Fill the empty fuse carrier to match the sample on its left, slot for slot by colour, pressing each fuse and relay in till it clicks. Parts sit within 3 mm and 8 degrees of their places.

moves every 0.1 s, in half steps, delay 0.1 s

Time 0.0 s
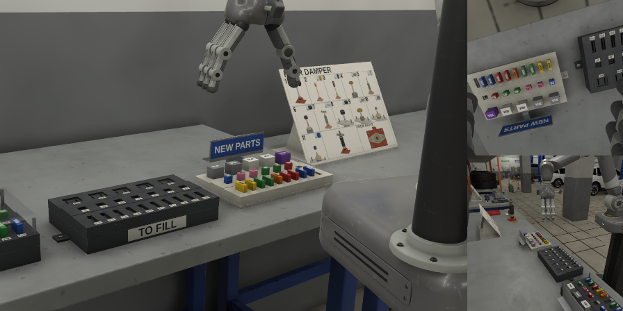C517 R510552542500600500406500466153t500408676i530590678m500590678r470590678e560452462

hold
Ri500503499r500503499
Ri500513494r500513494
Ri500520490r500520490
Ri500528482r500528482
Ri500522485r500522485
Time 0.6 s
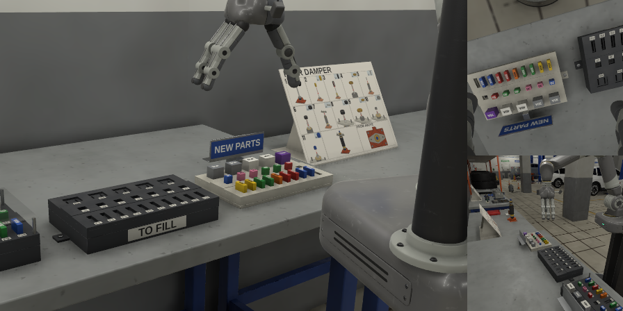C517 R510552542500600500406500466153t500408676i530601674m500590678r470601674e560452462

Ri500515489r500515489
Ri500507494r500507494
hold
Rt500501500i500501499m500499500r500501499
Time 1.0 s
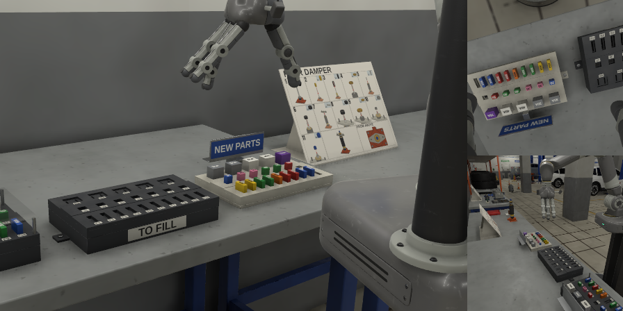C517 R510552542500600500406500466153t500407676i530623659m500590678r470623659e560452462

R500500500500504500500t500509500m500491500
R500500502498512500500t500512500m500488500
R499500504498522500500t500511500m500489500
R501502506498532500500t500509499m500490499
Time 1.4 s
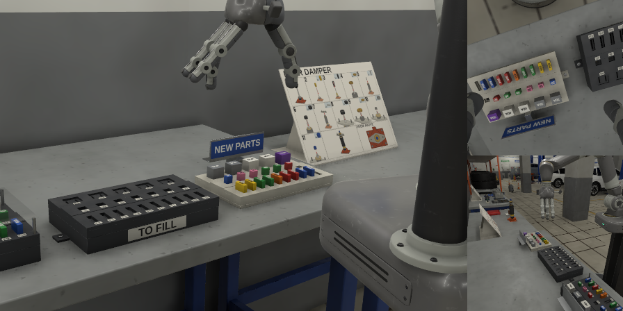C517 R510552542500600499405500470144t500415677i530622659m500582679r470622659e560452463

R500504508496536501500t500508499m500489499
R500506510496534501500t500507500m500489500
R499508512496534501500t500506500m500488500
R498510510496536501500t500507500m500488500
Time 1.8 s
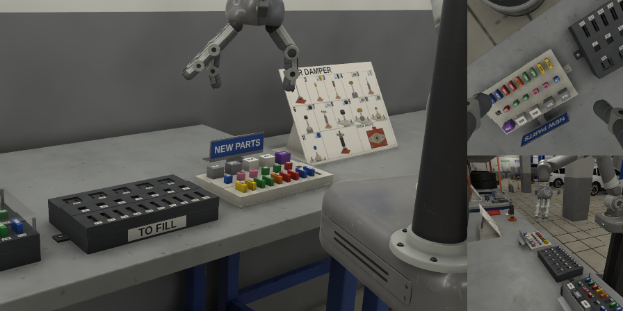C517 R510553544499600496400499499119t500426676i530623659m500567678r470623659e558453465

R500512510498536502500t500508500m500488500
R500514510498536502500t500508500m500488500
R500516510498536502500t500509500m500488500
R500518510498534502500t500509500m500488500
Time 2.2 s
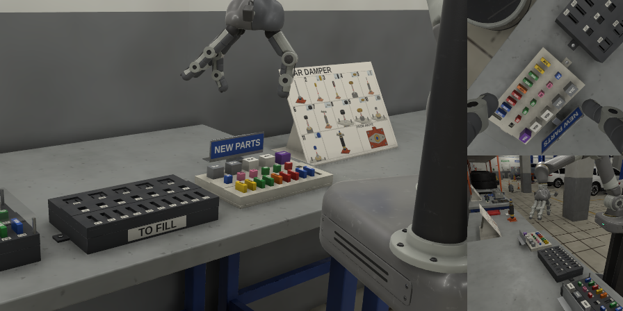C517 R510556546497600494404499528096t500433676i530623659m500553678r470623659e557455468

R500518510497534503500t500509500m500488500
R500520510497536503500t500510500m500488500
R502520511497536503500t500510500m500489500
R500520510497534503500t500510500m500495500
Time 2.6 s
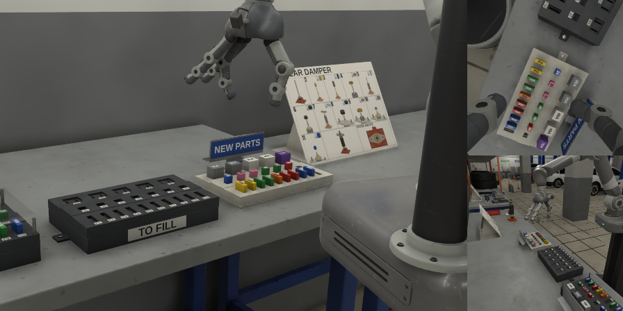C517 R509560549494600493416498553072t500443676i530623659m500539678r470623659e556456470

R500520510499534504500t500511500m500495500
R500522510500536502500t500511500
R500522508498536502500t500512500m500498500
R500522510499534504500t500512499
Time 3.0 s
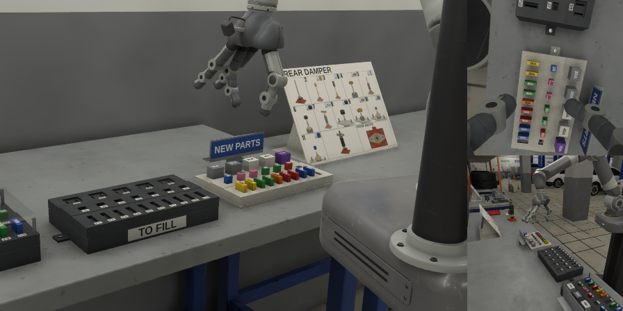C517 R509565551490599494434498575055t500455676i530623659m500533678r470623659e555458472

R500520510499536504500t500509498i500500499m500485496r500500499
R500520508499536504500t500504500i500502498m500499500r500502498
R500520508501534504500t500508498i500501499m500489497r500501499
R500520510501534504500t500501501i500505496m500508502r500505496
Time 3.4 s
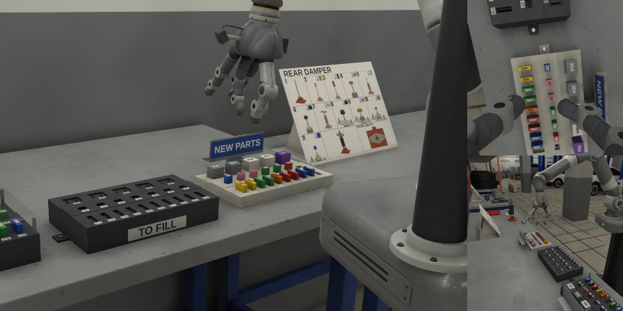C517 R509570553486599496457497590039t500464675i530620661m500526677r470620661e554459474

R500518510499536504500m500506501
R500518508499536504500t500498501
R500516508501536504500
R498514508501536504500
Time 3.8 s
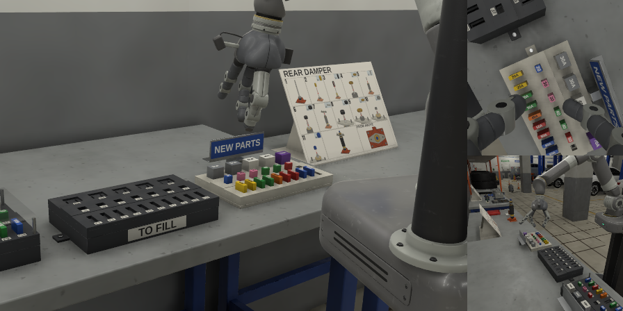C517 R509574556483598500484497599043t500466676i530625657m500532678r470625657e553459474

R500514510501534504500
R500514510503534505500
R500512510503536503500
R498510508502536502500
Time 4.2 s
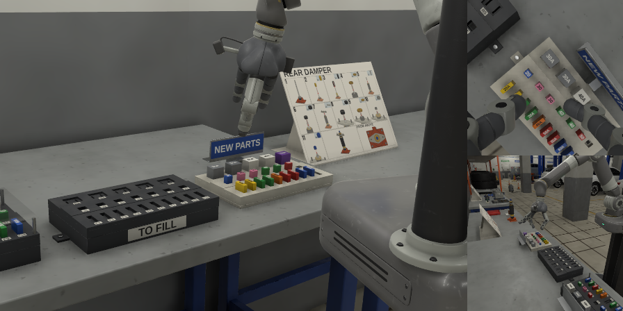C517 R509577558480598506512496599044t500466676i530625657m500532678r470625657e551459473

R498510508501536504500
R500508510503534503500
R500506508503534503500
R498506508503536503500
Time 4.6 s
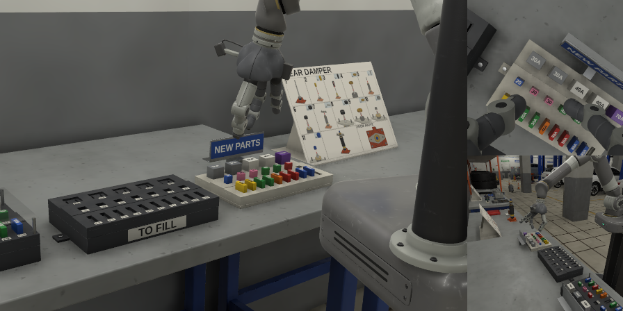C517 R508579560481597513539495592044t500466676i530625657m500532678r470625657e549459472

R498506510503536503500
R498504510503534503500
R498504508503536503500
R498502508503536503500
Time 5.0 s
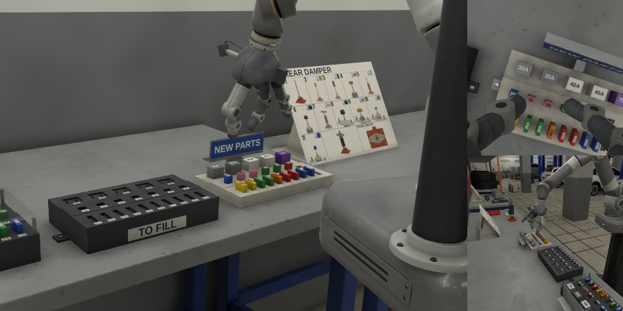C517 R508580562483597520563495577044t500466676i530625657m500532678r470625657e545459470

R498502510504534501500
R498502510504534501500
R498502510504536501500
R498502508504536501500
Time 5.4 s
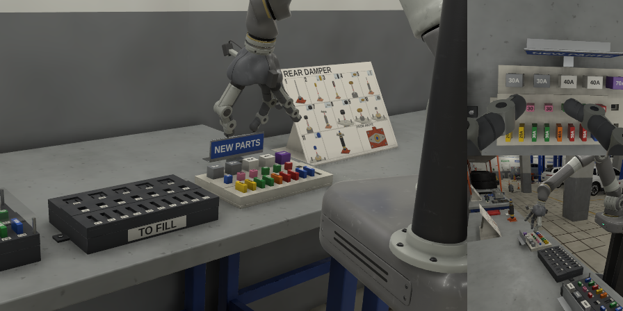C517 R508581565488596526582494557044t500466676i530625657m500532678r470625657e540460467

R498500510504536501500
R498500510504536499500
R498500510504534499500
R496500509504534499500
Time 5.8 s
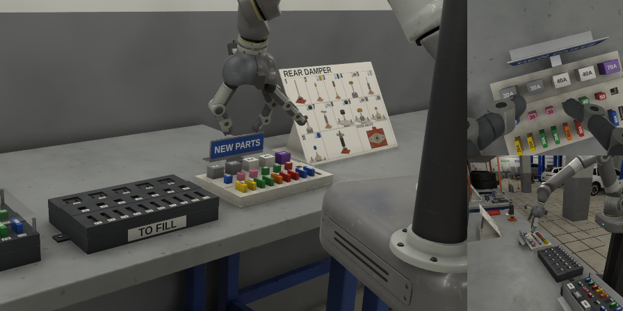C517 R508581567496595531595494531044t500466676i530625657m500532678r470625657e532463464

R498500508504536499500
R497500505504536499500
R497502503502530498500
R499500504502522498500
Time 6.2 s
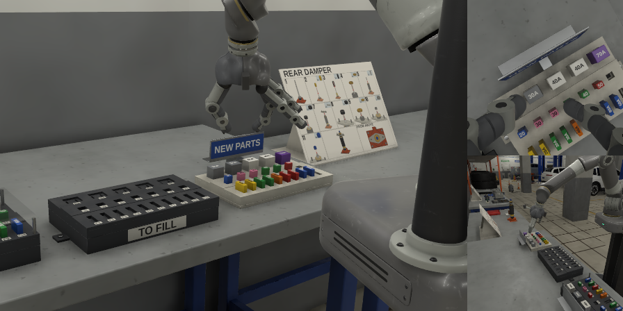C517 R507581568505594534600493504044t500466676i530625657m500532678r470625657e523467461

R502506502502514498500
R500514498
R500516500
R500512500
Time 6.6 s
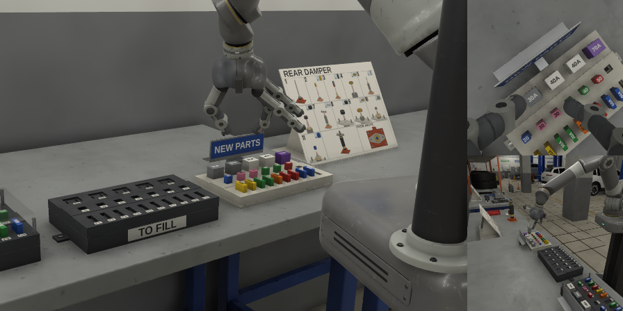C517 R507583569509594534600492495044t500466676i530625657m500532678r470625657e519470460

hold
hold
R500502500
R494514501
R487526501
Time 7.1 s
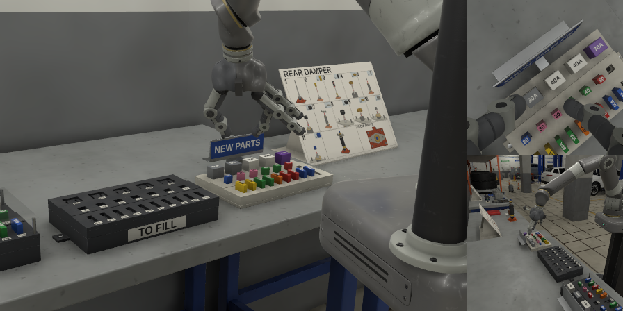C517 R507584569509594534600492495044t500466676i530625657m500532678r470625657e518471461

R484540500
R485548501
R492548500
R498544502
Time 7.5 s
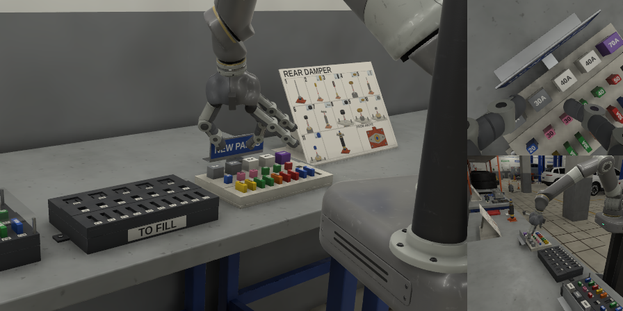C517 R504593569509594534600492495044t500466676i530625657m500532678r470625657e515475463

R500534500
R500526498
R500518498
R500512500
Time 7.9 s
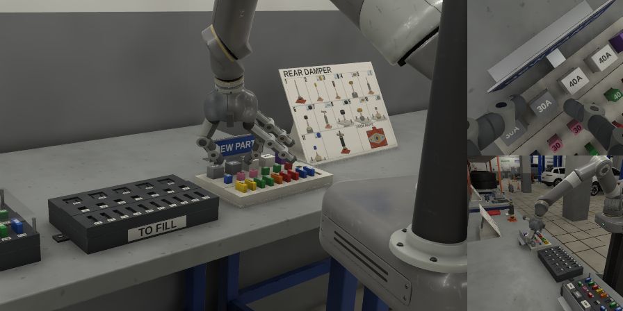C517 R504601569509594534600492495044t500466676i530625657m500532678r470625657e513479466

hold
hold
hold
R502502500500496500500t500504500m500496500
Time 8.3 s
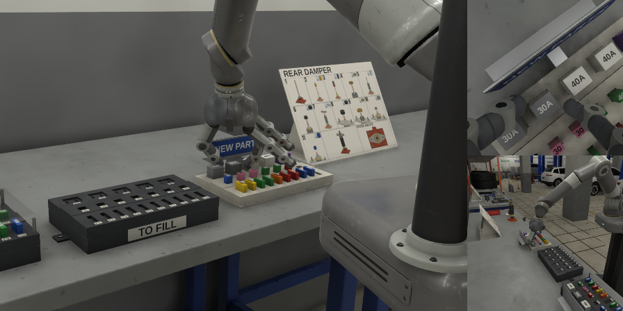C517 R504602569509594534600492495044t500466676i530625657m500532678r470625657e512480466

R502504500500492500500t500505500
R500502498500494502500t500505500m500496500
Rt500505500m500496500
R500496498t500501500m500499500
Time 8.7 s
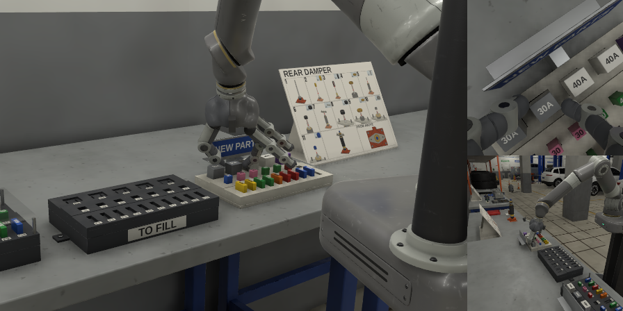C517 R504603569507594534600493499037t500469676i530625657m500529678r470625657e514479467

R502492500t500505499i500497502m500491498r500497502
R502478500t500509497i500493506m500485495r500493506
R498462500t500506498i500493506m500491497r500493506
R492442492t500507498i500492506m500491498r500492506
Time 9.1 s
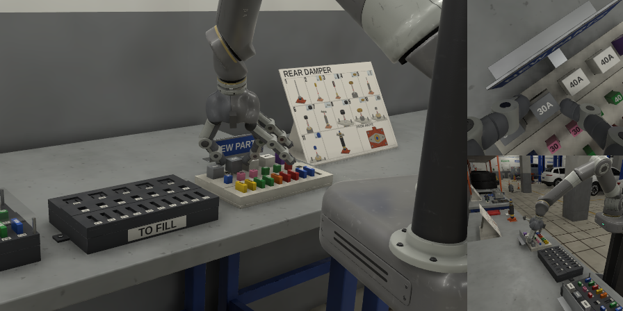C517 R504599569507594534600493499034t500470676i530621660m500527677r470621660e514478467

R481430483i500492506r500492506
R468438470t500508498i500492506m500490498r500492506
R452456459t500509497i500492505m500487496r500492505
R436476447t500510497i500492505m500485495r500492505
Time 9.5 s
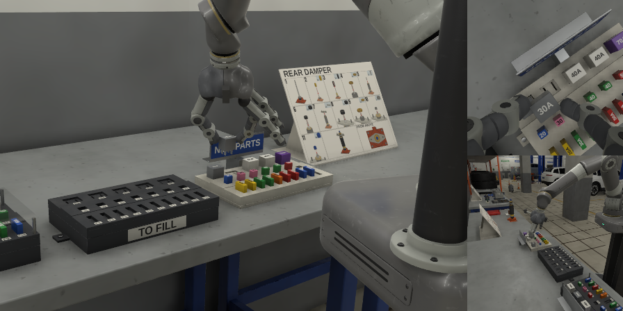C517 R498586564506594534600493499034t500471676i530612667m500528678r470612667e516472459

R428490439t500511497i500492505m500483495r500492505
R425498434t500512496i500492505m500481494r500492505
R423500434t500514496i500492504m500479493r500492504
R423502434
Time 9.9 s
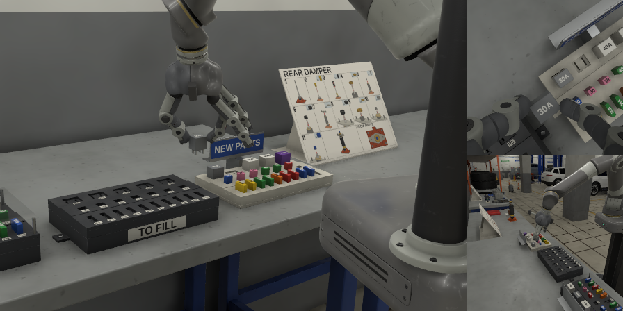C517 R484583552507594534600493499033t500471676i530603672m500527678r470603672e512471448

R423500434
R423500434i500496502r500496501
R425500434
R425500434
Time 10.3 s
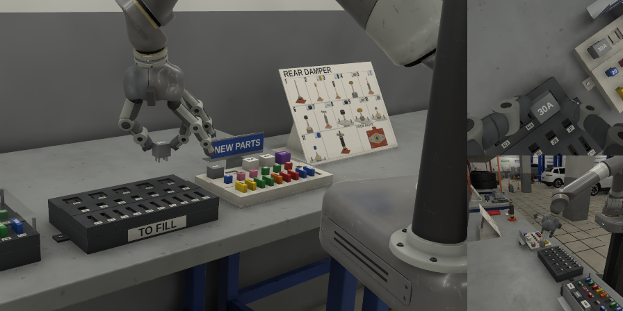C517 R466583537507594534600493499033t500471676i530597675m500527678r470597675e506474437

R423500434
R423500434
R425500434
R426500436500500500500
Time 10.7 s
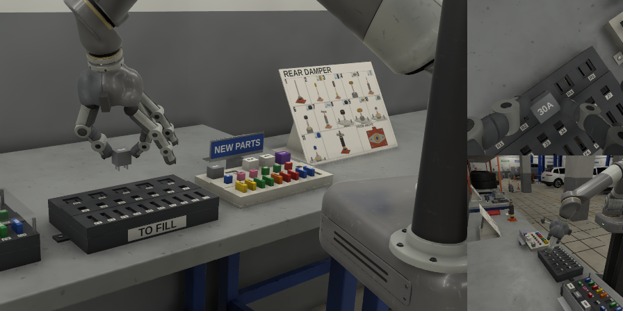C517 R447583520507594534600493499033t500471676i530594677m500527678r470594676e501479428

R432502440
R443506450
R457510462
R472516477t500509498m500486496r500500501
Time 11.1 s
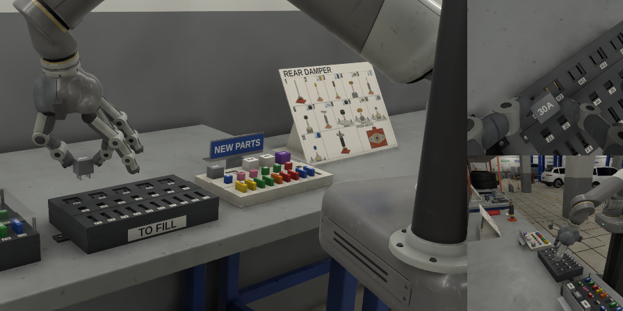C517 R434584509508594535600492499033t500471676i530594677m500527678r470594676e497485422

R484522488t500506499i500499500m500491498
R495524495
R500520498
R500512500i500501500
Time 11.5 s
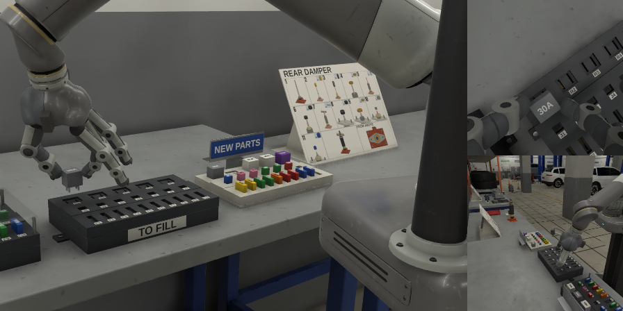C517 R430589505507594534600492499034t500471676i530593677m500528678r470594677e494489421

R500508500
hold
hold
hold
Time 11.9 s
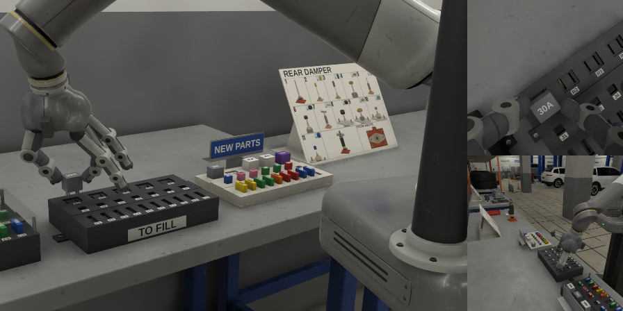C517 R430591505507594534600493499034t500471676i530594677m500528678r470594677e494489421

R500506502
R499514504
R500514502
R502508500
R502508500
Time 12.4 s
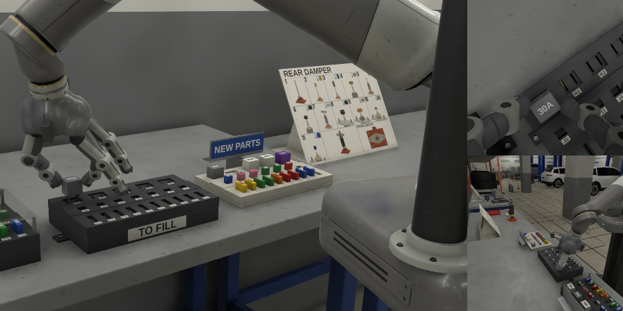C517 R429593506507594534600493499034t500471676i530594677m500528678r470594677e493491421

R500512500
R500512500
R500508500
Rt500508498m500488497
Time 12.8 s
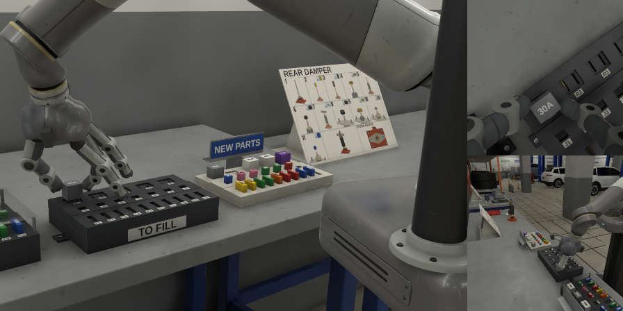C517 R429595506507594534600493499034t500471676i530594677m500528678r470594677e492491421

R500506500t500509497i500500499m500486496r500500499
Rt500510497m500484495
Rt500512496m500482494
R502506500t500516495i500503499m500474491r500503499
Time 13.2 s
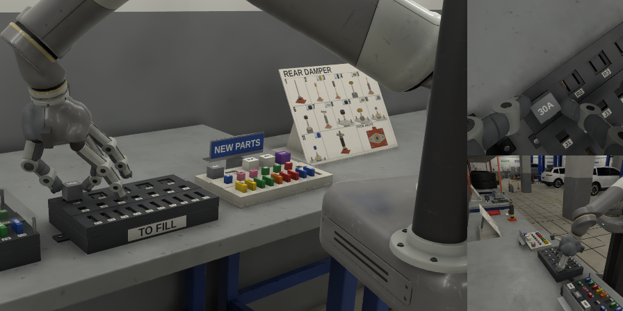C517 R429595506507594534600493499033t500471676i530594676m500527678r470594676e492492421

R502510500t500527488i500505498m500459480r500505498
R500516498t500536483i500503499m500448470r500503499
R500526498i500499500m500448470r500500501
R502536498i500498501m500447470r500498501
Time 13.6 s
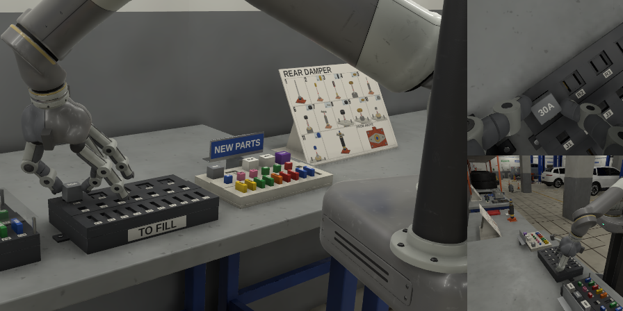C517 R429596506507594535600493499031t500473675i530598675m500527677r470598675e492492421

R502534498i500498501m500448471
R502528498
R502506498
R503492497
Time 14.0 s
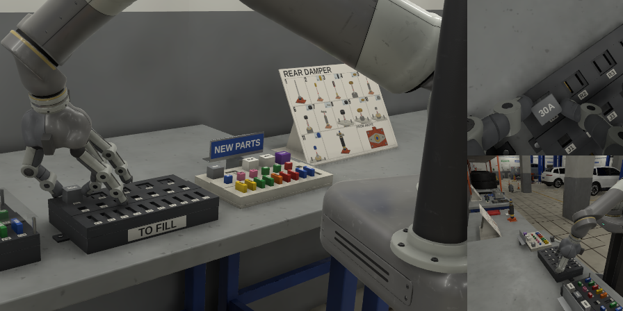C517 R429598506507593535600493500031t500473675i530596676m500527677r470595676e491493421

R502490498
R502492498
hold
R502492498500502500500
hold
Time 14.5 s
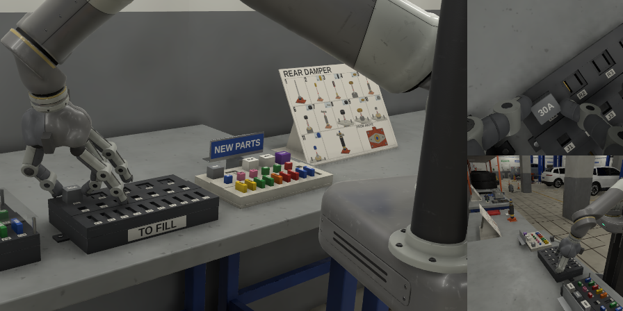C517 R429598506507594534600493499031t500473675i530595676m500527677r470595676e492493422

Rt500528489i500499500m500459481r500499500
Rt500510497i500499500m500485496r500499500
R502494498t500499500i500501500m500501500r500501500
R502492498t500498500i500501500m500502500r500501500
R500490498t500497499m500503499
R500484498
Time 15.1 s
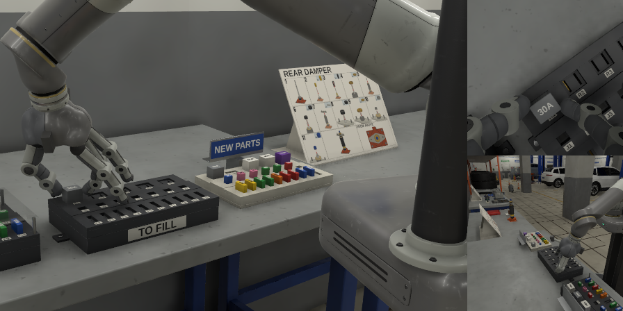C517 R429597506507594534600493499036t500470676i530596676m500529678r470596676e492492421

R500478500m500502500
R502472500t500498500i500503498r500503498
R503470503t500498501i500516491r500516491
R508474508t500498501i500520489m500501501r500520489
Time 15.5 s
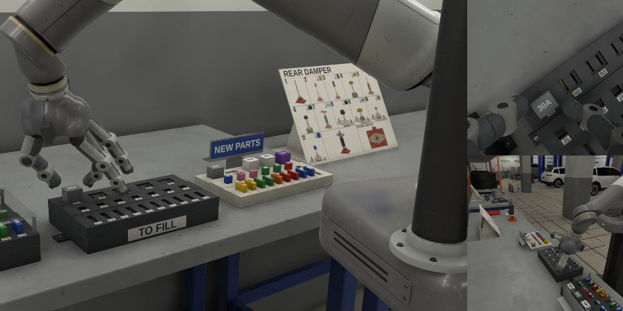C517 R429592506507594534600493499040t500468675i530596676m500531677r470596676e493490421

R519480517t500498501i500519488r500519488
R534484530i500514489m500501500r500514489
R550488542i500506495r500506495
R566494554i500504496r500505496
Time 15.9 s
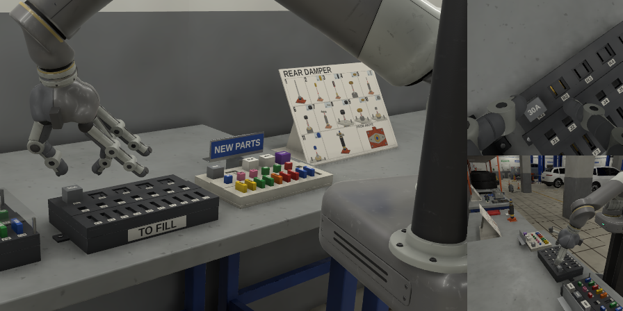C517 R434587509507594534600493499043t500466676i530616664m500532678r470616664e495486422

R574498564500502500500r500504497
R579500567i500505496r500505496
R579500567i500506495r500505495
R579498567i500505496
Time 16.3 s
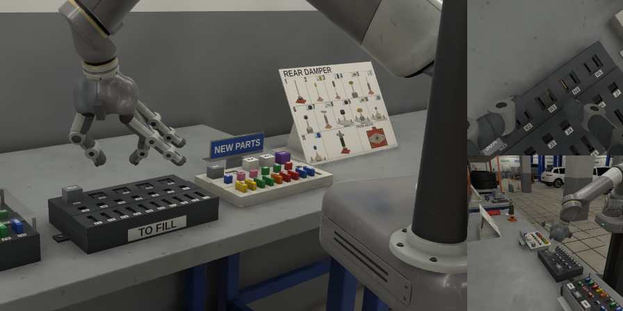C517 R447587521507594534600493498043t500466676i530616665m500532678r470620661e500480429

R579498567i500505496r500504496
R579500567i500505496r500503497
R580500565500502500500r500503497
R579498567
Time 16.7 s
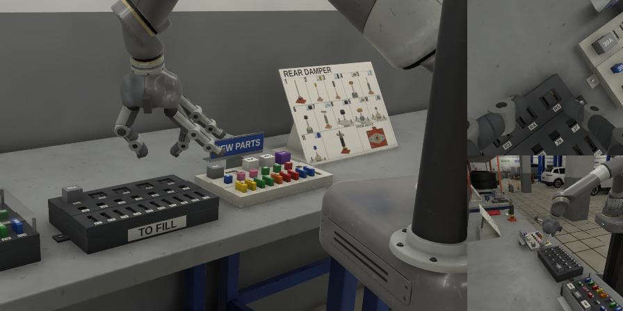C517 R468587538508594534600493498043t500466676i530622660m500532678r470620661e505476438

R579500567r500503497
R579500567r500503497
R579500567r500503497
R579498567r500503497
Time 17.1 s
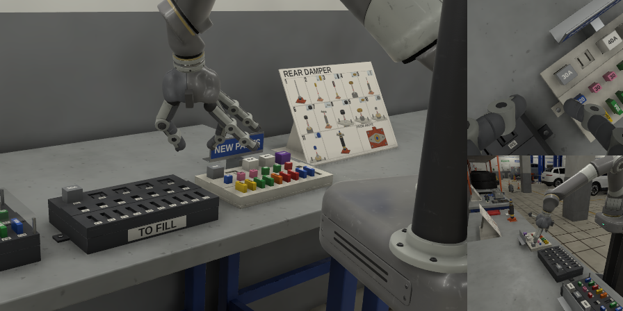C517 R486587553508594534600493497043t500466676i530624657m500532678r470618663e510473449

R579498567500502500500
R579498567
R580500565
R576500564
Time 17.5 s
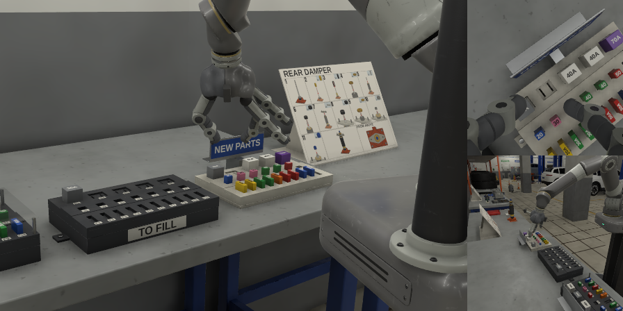C517 R503587568508594533600493497043t500466676i530625657m500532678r470616665e516473461

R572500561r500506495
R560508550502502500500
R547516539
R528530523r500505496
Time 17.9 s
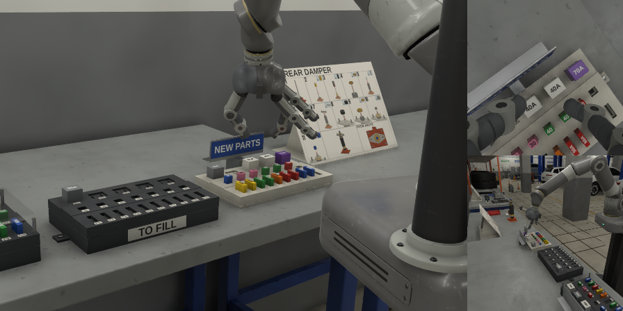C517 R519588581508594534600493496043t500466676i530625657m500532678r470617663e522474472

R516538512r500505496
R507542506r500505496
R500538502r500504496
R500532500
